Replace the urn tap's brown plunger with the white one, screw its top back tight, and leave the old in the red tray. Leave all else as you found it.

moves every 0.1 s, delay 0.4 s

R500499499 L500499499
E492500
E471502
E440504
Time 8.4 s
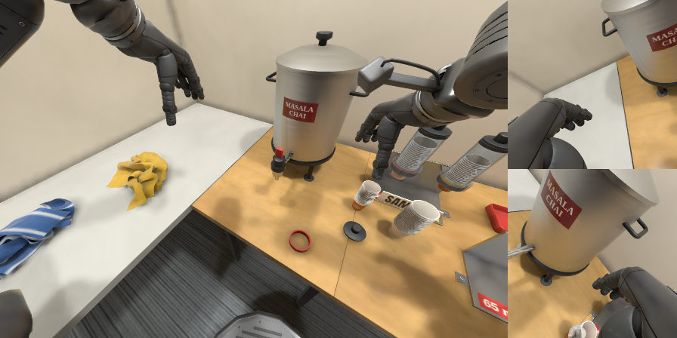C545 R555559319500600500520500598096t515488623i521606624m504606625r487607622l472604602e616536259 L462538336500600500480500402096t515512623i521394624m504394625r487393622l472396602e389525290 E512535

E408506
E379507
E360508
E349509
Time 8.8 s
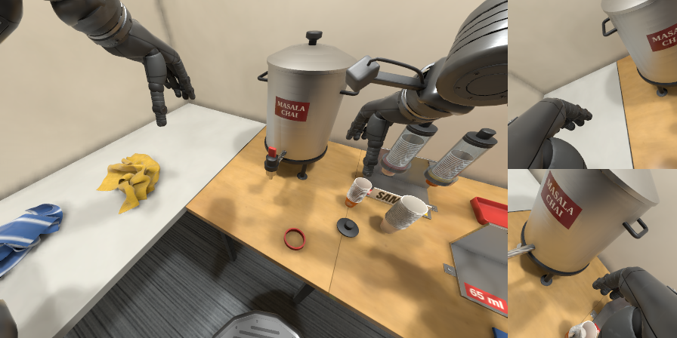C545 R552559321500600500516500599096t515488623i521606624m504606625r487607622l472604602e615536263 L458538334500600500484500401096t515512623i521394624m504394625r487393622l472396602e387525286 E509535

E350509
E362508
E384507
E414505
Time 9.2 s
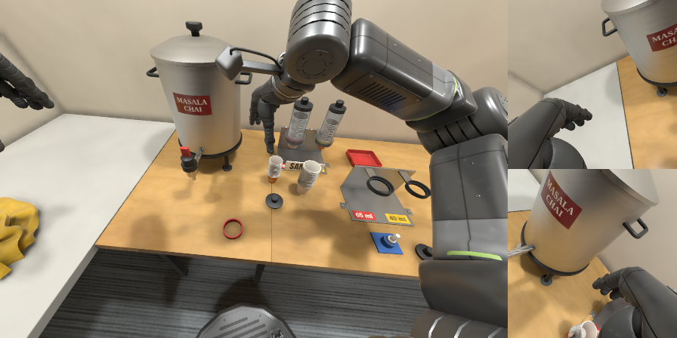C546 R496559336500600500463500593096t515488623i521606624m504606625r487607622l472604602e581536319 L409538299500600500537500407096t515512623i521394624m504394625r487393622l472396602e373525221 E478537

E449503
hold
hold
hold
